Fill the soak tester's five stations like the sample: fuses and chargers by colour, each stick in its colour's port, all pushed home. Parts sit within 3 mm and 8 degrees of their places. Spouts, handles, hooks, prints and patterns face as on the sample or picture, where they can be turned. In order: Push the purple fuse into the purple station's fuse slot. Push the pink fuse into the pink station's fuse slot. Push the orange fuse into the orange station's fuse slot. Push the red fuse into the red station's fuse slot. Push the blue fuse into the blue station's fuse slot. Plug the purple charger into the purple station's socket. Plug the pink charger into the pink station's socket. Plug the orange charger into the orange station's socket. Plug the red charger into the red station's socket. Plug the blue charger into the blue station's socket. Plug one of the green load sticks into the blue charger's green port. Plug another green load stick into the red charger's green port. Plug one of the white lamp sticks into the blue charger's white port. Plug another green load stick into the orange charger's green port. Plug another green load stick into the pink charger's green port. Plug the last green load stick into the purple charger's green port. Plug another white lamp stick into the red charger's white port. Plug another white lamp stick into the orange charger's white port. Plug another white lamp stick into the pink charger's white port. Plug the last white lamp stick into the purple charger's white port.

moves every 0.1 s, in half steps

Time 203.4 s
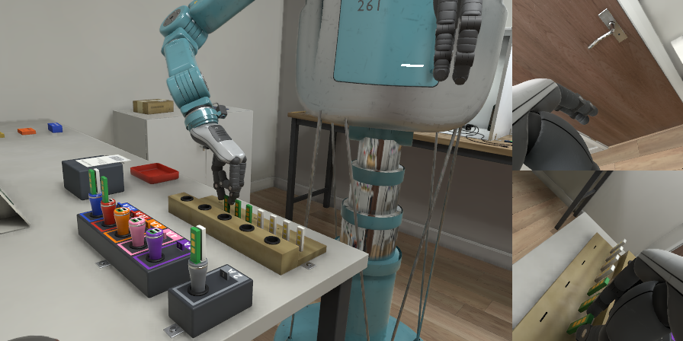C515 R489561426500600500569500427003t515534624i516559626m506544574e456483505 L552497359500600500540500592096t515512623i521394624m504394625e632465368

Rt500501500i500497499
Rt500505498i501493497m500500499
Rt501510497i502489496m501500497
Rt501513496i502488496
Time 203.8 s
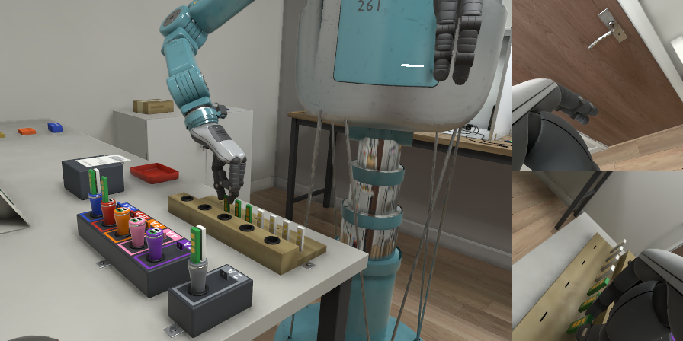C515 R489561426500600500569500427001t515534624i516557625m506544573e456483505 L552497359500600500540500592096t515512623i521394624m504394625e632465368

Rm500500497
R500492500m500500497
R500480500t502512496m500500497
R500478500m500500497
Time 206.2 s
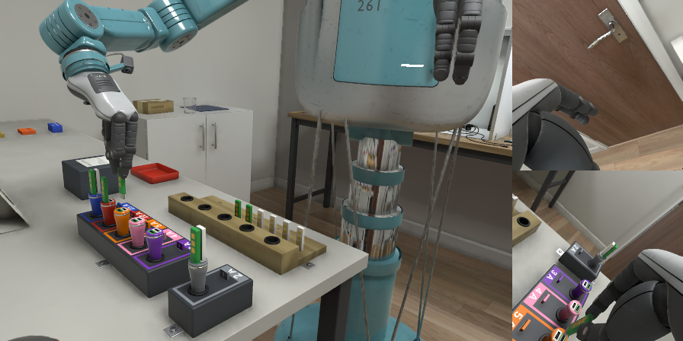C515 R451538388501600499566499425001t515535624i516557626m507544563e454481470 L552497359500600500540500592096t515512623i521394624m504394625e632465368

R494518495
R499520498
hold
hold
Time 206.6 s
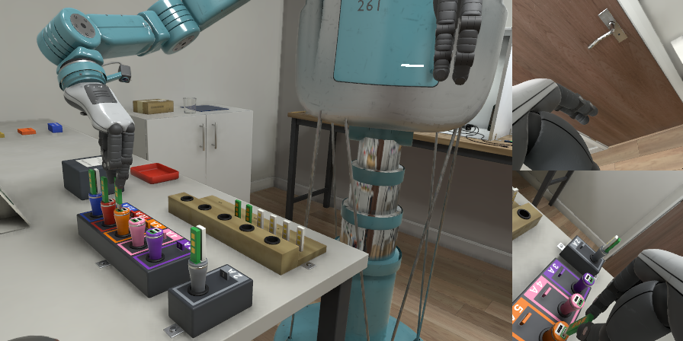C515 R450541387501600499566499425001t515535624i516557626m507544563e455482469 L552497359500600500540500592096t515512623i521394624m504394625e632465368

R500500500
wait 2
R500502500
R500504500
R500506500
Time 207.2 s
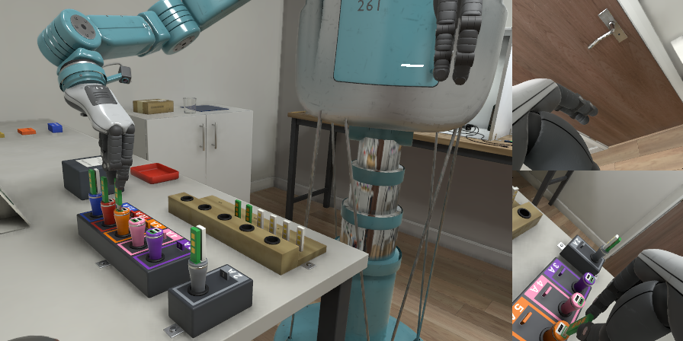C515 R450542387500600499566499425001t515535624i516557626m507544563e456482469 L552497359500600500540500592096t515512623i521394624m504394625e632465368

R500506500
R500508500
R498508501
hold
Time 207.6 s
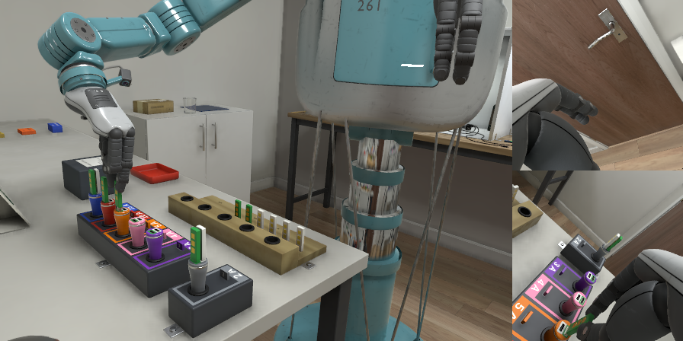C515 R450543387501600499566499425001t515535624i516557626m507544563e456483468 L552497359500600500540500592096t515512623i521394624m504394625e632465368

hold
hold
R500508503t503520493i504480492
R500512503499498498500t504530486i506470484
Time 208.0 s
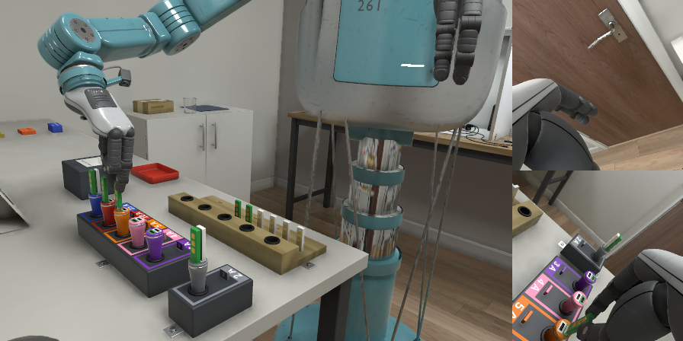C515 R450543387501600499566499425000t516535624i519557626m507544563e456483469 L552497359500600500540500592096t515512623i521394624m504394625e632465368

R500518503t504532484i504467481m500501500
R498524504t504532484i501467481
R498526504i505467482
R497526507t508532485m500500499
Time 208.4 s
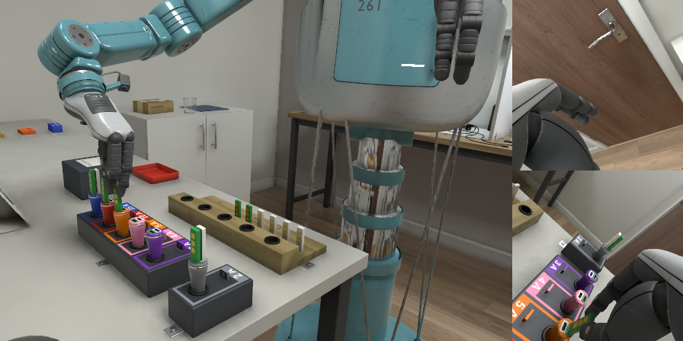C515 R450545387502600498567497425000t513537623i517557626m507545563e457484468 L552497359500600500540500592096t515512623i521394624m504394625e632465368

R499522506
hold
R499522506t506532485
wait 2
R501514504t503517494i503482493
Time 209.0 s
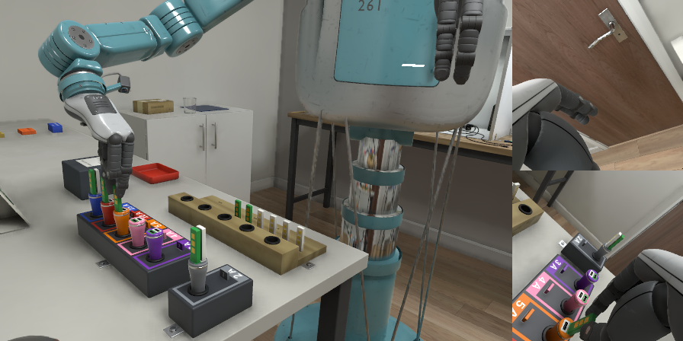C515 R450545387502600497567497425000t513536623i516557625m507545562e457484468 L552497359500600500540500592096t515512623i521394624m504394625e632465368

R501506502t501500500i500499500
R501504502t501499500i500501500
R501502502t501499500i500501500
R501500502t501499500i500502500
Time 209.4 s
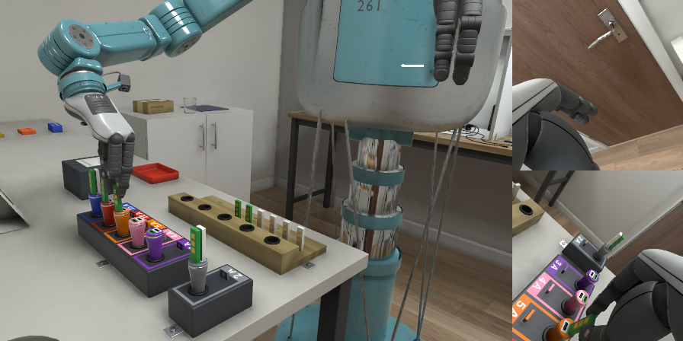C515 R450545387501600498567498426003t512534624i516559626m507545562e457484468 L552497359500600500540500592096t515512623i521394624m504394625e632465368

R500496500t501498500i500502500
R500486500t501496499i500504499
R502474503
R523472518t501499500m500499504e484488536
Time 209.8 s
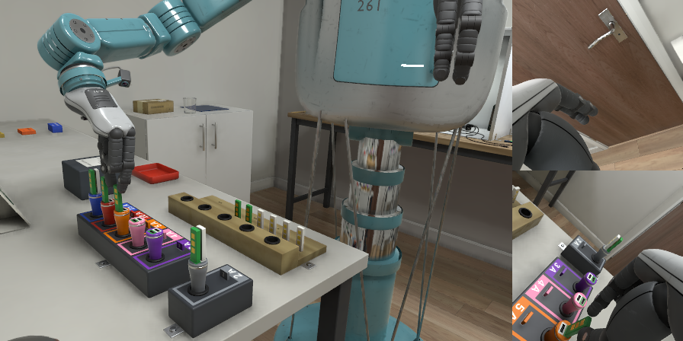C515 R450542387501600498567498426007t513531623i516562625m507545562e456483469 L552497359500600500540500592096t515512623i521394624m504394625e632465368

R547478535t501500501
R569488554501498502500m500499508
R583496563t501500501m500500505
R590502566
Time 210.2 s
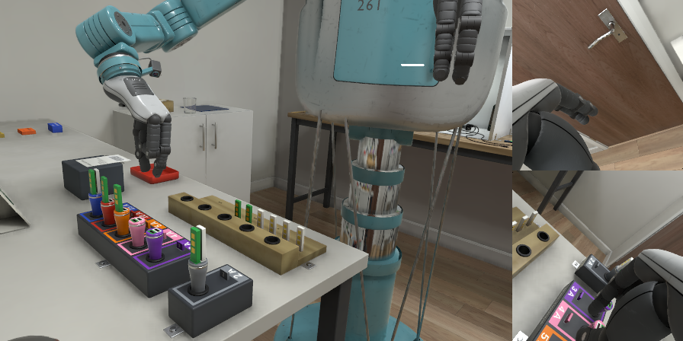C515 R463539397500600499567499426008t514531624i516563625m507543570e452481483 L552497359500600500540500592096t515512623i521394624m504394625e632465368

R590506566m500500502
R588514567502498499500m500500502
R587522565m500500502
R581534560m499500502
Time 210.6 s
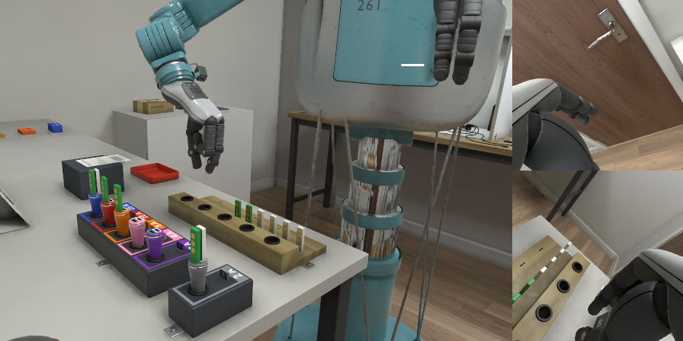C515 R482542411500600500568500426008t515531624i516563625m507544572e452480496 L552497359500600500540500592096t515512623i521394624m504394625e632465368

R569546551m499500502
R551554537500498500500m500500502
R535556524
R518554514502498499500
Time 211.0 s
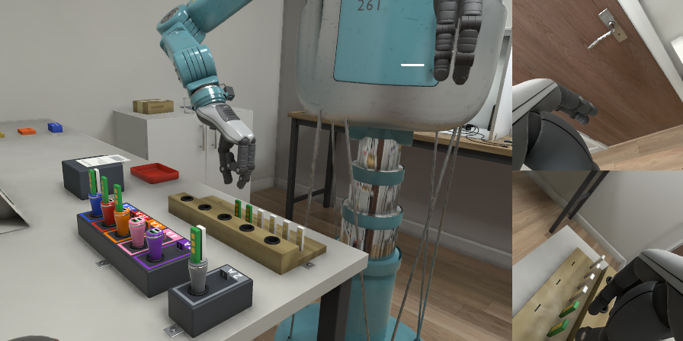C515 R493552420500600499568500427008t515531624i516563625m506543574e455483501 L552497359500600500540500592096t515512623i521394624m504394625e632465368

R507550507
R501538502
R500526500
R500514500
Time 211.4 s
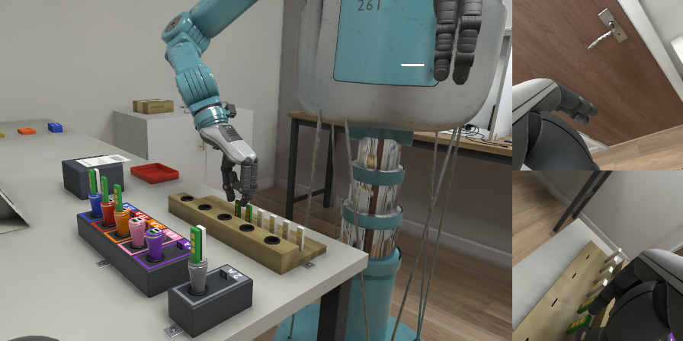C515 R494560421500600500569500427008t515531624i516563625m507543574e458487500 L552497359500600500540500592096t515512623i521394624m504394625e632465368

hold
hold
hold
Rt501505500i500497501
hold
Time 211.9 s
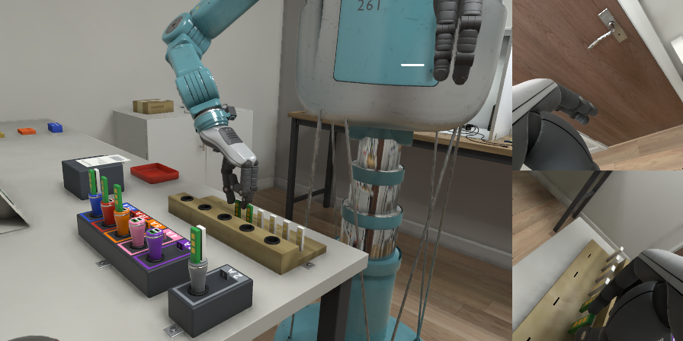C515 R494561421500600500569500427006t515532625i516563625m506543574e458487500 L552497359500600500540500592096t515512623i521394624m504394625e632465368

Rt500505500i500495500
Rt500505500i500493500
Rt500501499i500497499
Rt501505498i501494498m500500499
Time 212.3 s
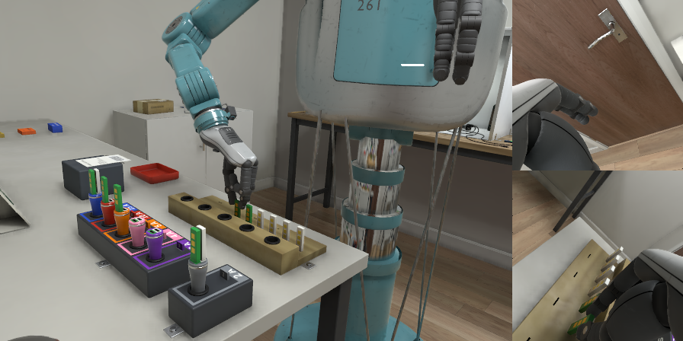C515 R494561421500600500569500427001t515535625i515559627m506543574e458487500 L552497359500600500540500592096t515512623i521394624m504394625e632465368

Rt501510496i502490496m500500497
Rt501513496i502489496
R500494500i502489496m500500497
R500480500m500500497
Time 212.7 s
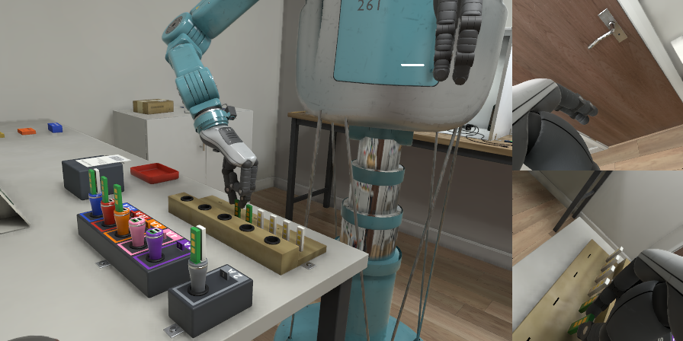C515 R494560421500600500569500427000t515536624i516558625m507544571e458487500 L552497359500600500540500592096t515512623i521394624m504394625e632465368

R500476500m500500497
Rm500500497
hold
Rm500500497
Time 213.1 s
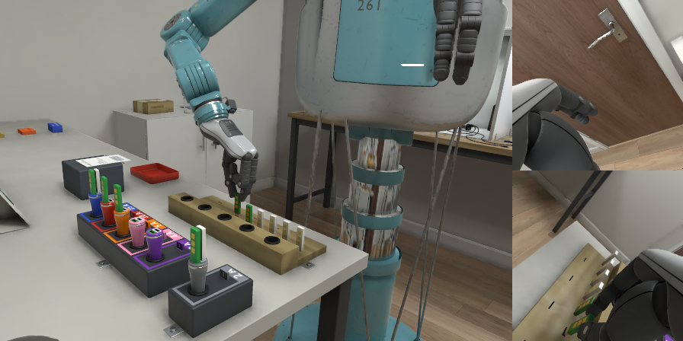C515 R494557421500600500569500427000t515536624i516558625m507544568e457485501 L552497359500600500540500592096t515512623i521394624m504394625e632465368

hold
R500496500m500500497
R498474497
R493448490
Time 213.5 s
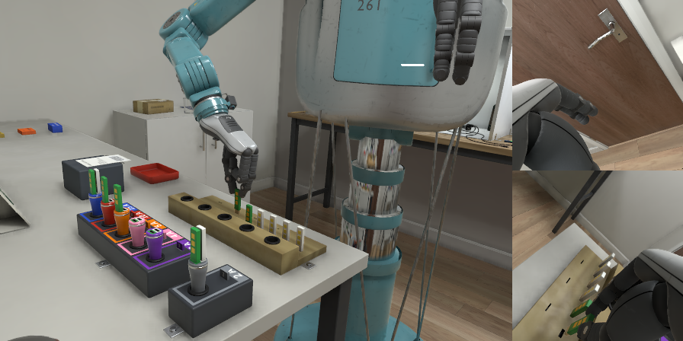C515 R494554420500600500569500427000t515536624i516558625m507544564e456485501 L552497359500600500540500592096t515512623i521394624m504394625e632465368

R477428475t502512496m500501498
R463424455
R448436439
R440452427500502500500
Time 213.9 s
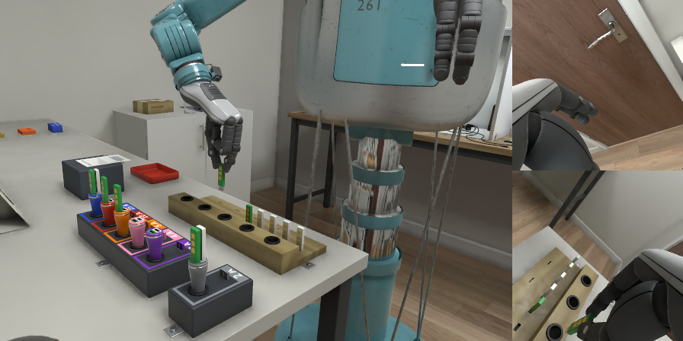C515 R487541412500600500569500427001t515536624i516558626m507545563e453480496 L552497359500600500540500592096t515512623i521394624m504394625e632465368

R432468421
R430478417
R431488419497502500500
R434494422
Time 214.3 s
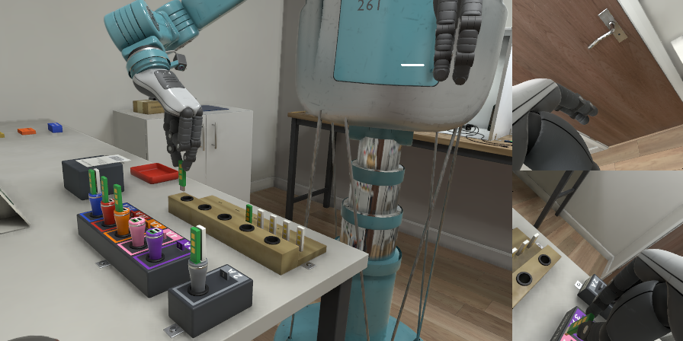C515 R471536393501600500568499426001t515536624i516558626m507545563e453482482 L552497359500600500540500592096t515512623i521394624m504394625e632465368

R439500430
R447504437
R458508449501502502500
R467510462
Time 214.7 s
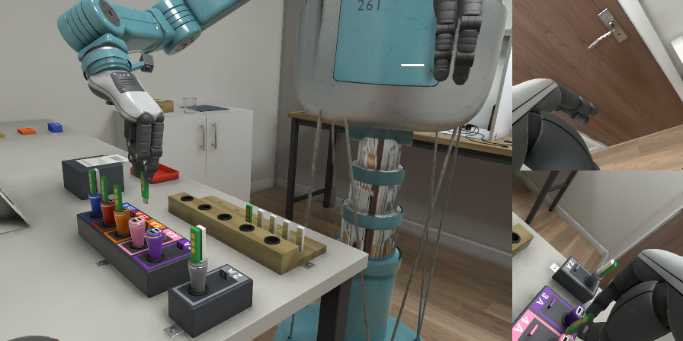C515 R461537381501600500567499426001t515536624i516558626m507545563e456483467 L552497359500600500540500592096t515512623i521394624m504394625e632465368

R478512476498502501500
R489516488
R495518494
R497520500
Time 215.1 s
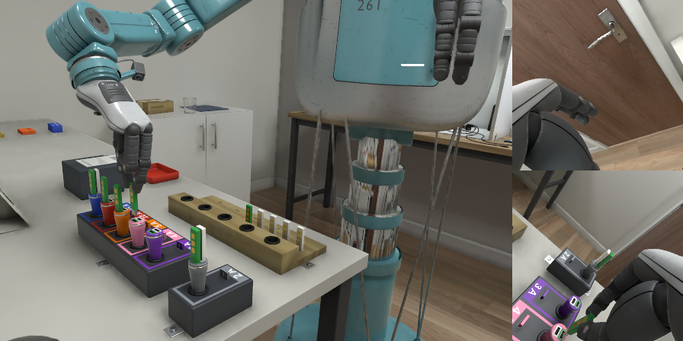C515 R458540378501600499567499425001t515536624i516559626m507545563e458483462 L552497359500600500540500592096t515512623i521394624m504394625e632465368

hold
hold
R500500500
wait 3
R500502500
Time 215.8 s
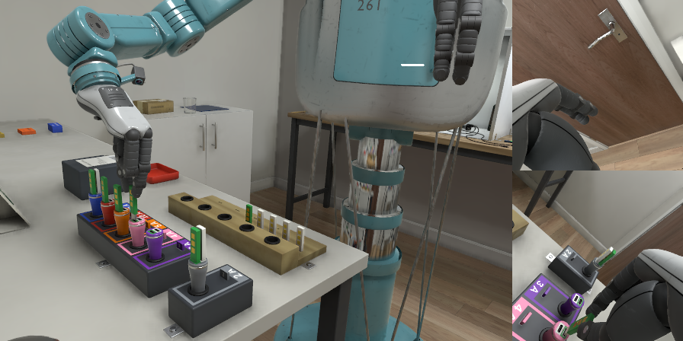C515 R458541379501600499567499425001t515536624i516559626m507545563e459483462 L552497359500600500540500592096t515512623i521394624m504394625e632465368

R500504500
R500504500
R500506500
R500506500
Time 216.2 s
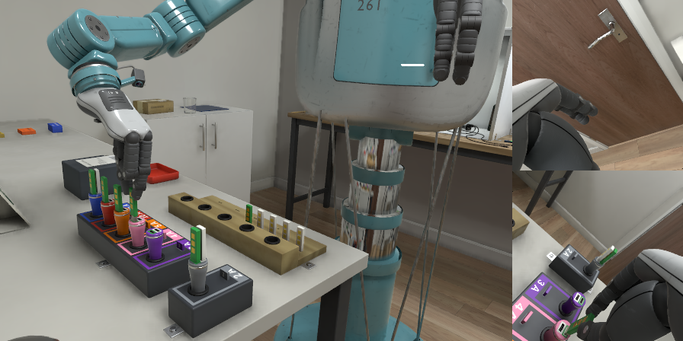C515 R458542379501600499567499425001t515536624i516559626m507545563e459484462 L552497359500600500540500592096t515512623i521394624m504394625e632465368

R500506500
R500506500
hold
hold
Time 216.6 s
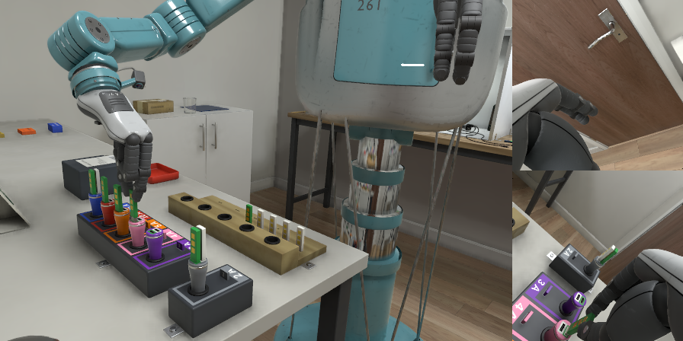C515 R458543378501600499567499425000t515536624i516559626m507545563e459484462 L552497359500600500540500592096t515512623i521394624m504394625e632465368

R498508501500502500500t503515495i502485494
R500514503t504525490i504475489m500500501
R500518503500502500500t505532484i506468483
R501522504
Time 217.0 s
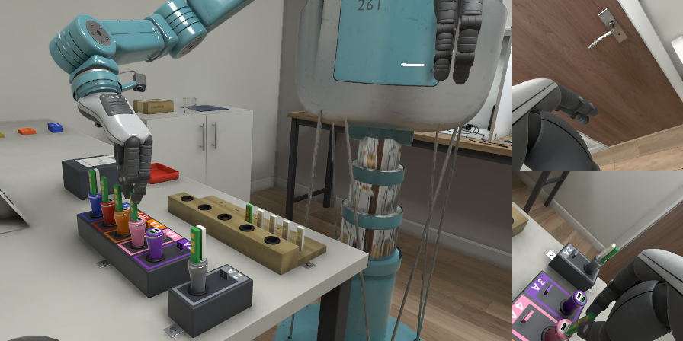C515 R458544378501600498566498425000t516538624i516558625m507545563e460484462 L552497359500600500540500592096t515512623i521394624m504394625e632465368

R499526506
R499526506m500500499
hold
R499522506
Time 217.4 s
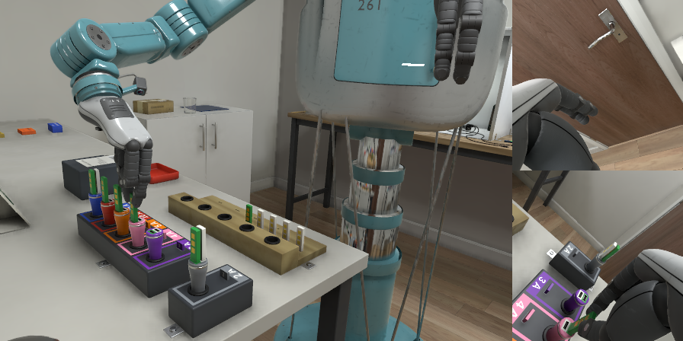C515 R458545378501600497566497425000t516538623i516558625m507545563e460485462 L552497359500600500540500592096t515512623i521394624m504394625e632465368

hold
hold
R501514504t502524489i504475488
R501506502t501508497i502491497
R500504500t500499500i499500500
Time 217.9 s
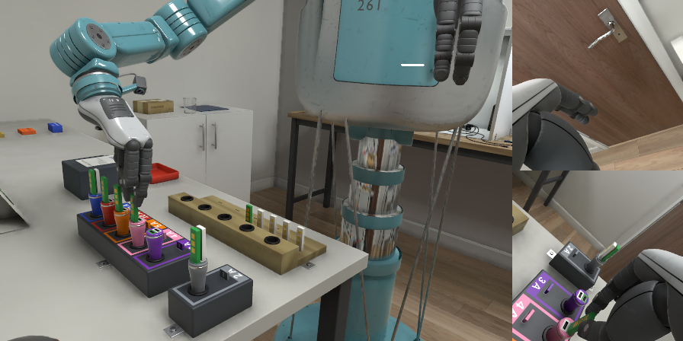C515 R458545378501600498566498424000t516537623i517559626m507545563e460485462 L552497359500600500540500592096t515512623i521394624m504394625e632465368

R500502500t500499500i499501500
Rt500499500i499502500
R500498500t500499500i500502500
R500486500t500498500i499502500
R504474505
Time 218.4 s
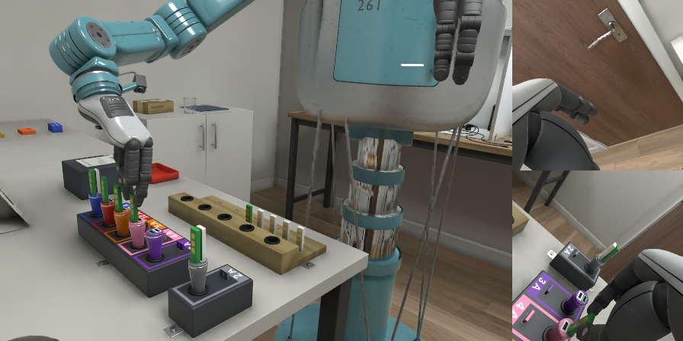C515 R459544378501600499566499425004t516534624i516562626m507545563e460484462 L551497359500600500540500592096t515512623i521394624m504394625e632465368

R522472521
R544478540t500498500m500500502
R564486557500498500500m500499507e478500572
R577494568t500498501m500499505
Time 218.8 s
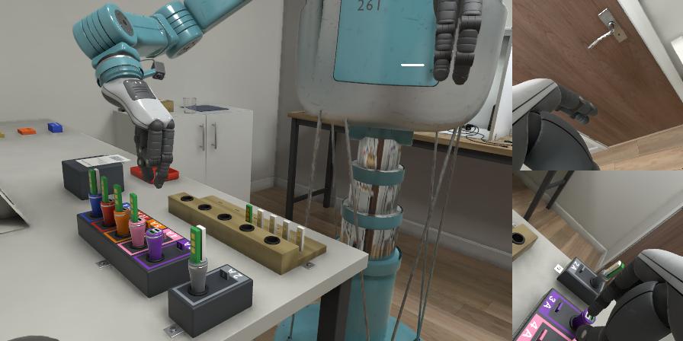C515 R466539386500600499566499425006t515532624i515563626m507544565e456484473 L551497359500600500540500592096t515512623i521394624m504394625e632465368

R583502573502498499500m500498505
R584508575m500498504
R583516573502498499500
R582524572m499500502
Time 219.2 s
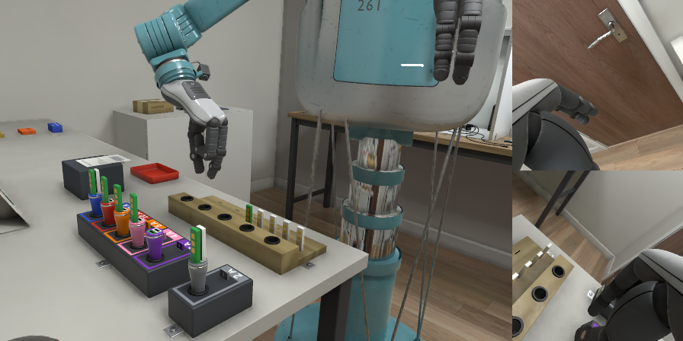C515 R482540399500600499566499425006t515531625i515563626m507542571e454484487 L552497359500600500540500592096t515512623i521394624m504394625e632465368

R574534565500496500500m499501502
R563546556
R547554540502498499500
R532556526502498499500m500501502
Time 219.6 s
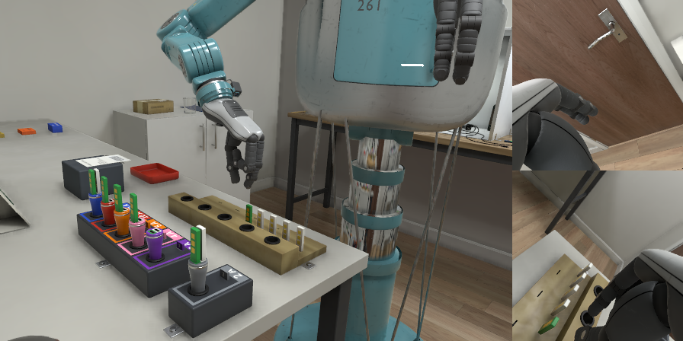C515 R497549413500600500568500427007t515531625i515563626m506543573e457487495 L552497359500600500540500592096t515512623i521394624m504394625e632465368

R518554514
R506550508
R501538502
R500526500
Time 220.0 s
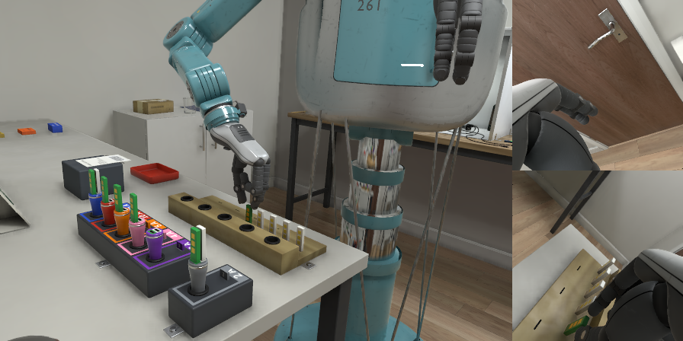C515 R499559415500600500568500427007t515531625i515563626m506543574e460490496 L552497359500600500540500592096t515512623i521394624m504394625e632465368

R500514500
hold
hold
hold
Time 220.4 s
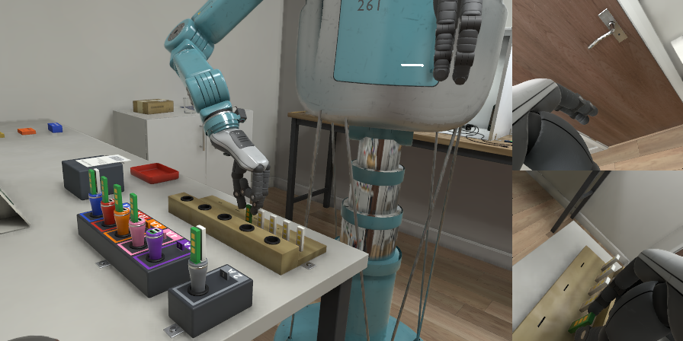C515 R499561415500600500568500427007t515531625i515563626m506543574e460491496 L552497359500600500540500592096t515512623i521394624m504394625e632465368

Rt500506500i501494500
hold
Rt500506500i501493500
Rt500502499i500496499
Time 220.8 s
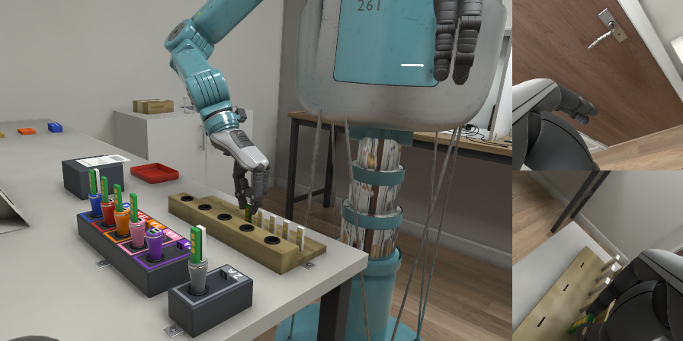C515 R499561415500600500568500427001t515535625i516559626m506543574e460491496 L552497359500600500540500592096t515512623i521394624m504394625e632465368

Rt500507497i501492497m500500498
Rt501511496i502488495m500500497
R500492500t501513496i502488496m500500497
R500480500m500500497
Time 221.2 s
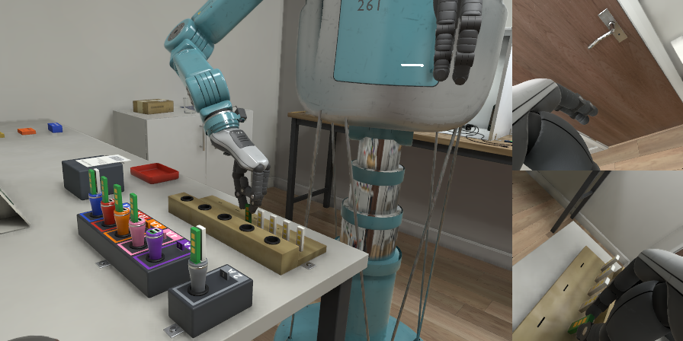C515 R499560415500600500568500427001t515535624i516557625m506544572e460491496 L552497359500600500540500592096t515512623i521394624m504394625e632465368

R500478500i502489496m500500497
R500488500m500500497
R500496500
Rm500500497
